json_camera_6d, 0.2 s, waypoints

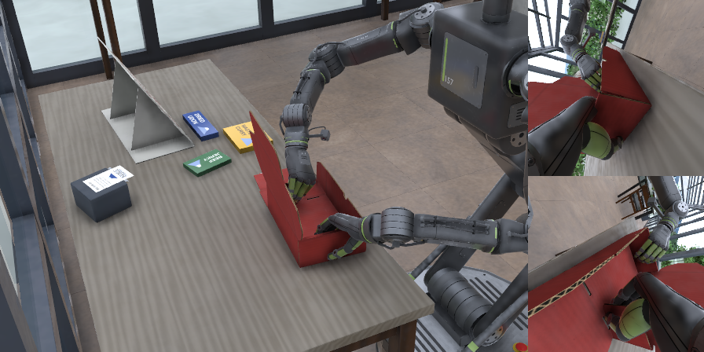R 73 66 1662, -38 86 33, 46 49 -74, 0, tips 19 31 122, 21 45 124, 5 40 122, -12 47 122, -28 88 110. L 156 175 1479, -51 72 48, 29 66 -69, 5, tips 11 -36 123, 20 -56 124, 3 -56 126, -12 -60 121, -28 -62 110. Base. Camera 975, -7 -84 -54
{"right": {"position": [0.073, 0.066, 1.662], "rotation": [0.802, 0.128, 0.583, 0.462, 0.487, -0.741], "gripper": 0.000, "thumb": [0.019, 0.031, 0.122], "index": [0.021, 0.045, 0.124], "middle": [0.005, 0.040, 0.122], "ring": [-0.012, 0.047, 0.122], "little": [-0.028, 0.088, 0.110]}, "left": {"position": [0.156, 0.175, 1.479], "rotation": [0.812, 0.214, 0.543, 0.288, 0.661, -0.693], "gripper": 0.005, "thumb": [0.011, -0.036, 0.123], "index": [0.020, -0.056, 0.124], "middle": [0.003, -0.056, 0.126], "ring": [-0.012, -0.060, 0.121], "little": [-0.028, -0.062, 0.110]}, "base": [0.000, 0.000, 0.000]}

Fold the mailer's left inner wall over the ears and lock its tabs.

{"right": {"position": [0.072, 0.064, 1.660], "rotation": [0.803, 0.125, 0.582, 0.462, 0.486, -0.742], "gripper": 0.000, "thumb": [0.018, 0.043, 0.118], "index": [0.019, 0.037, 0.120], "middle": [0.005, 0.036, 0.120], "ring": [-0.012, 0.048, 0.122], "little": [-0.028, 0.089, 0.110]}, "left": {"position": [0.159, 0.194, 1.491], "rotation": [0.817, 0.216, 0.534, 0.284, 0.656, -0.699], "gripper": 0.000, "thumb": [0.016, -0.046, 0.120], "index": [0.020, -0.053, 0.123], "middle": [0.004, -0.049, 0.123], "ring": [-0.012, -0.060, 0.120], "little": [-0.027, -0.060, 0.109]}, "base": [0.000, 0.000, 0.000]}
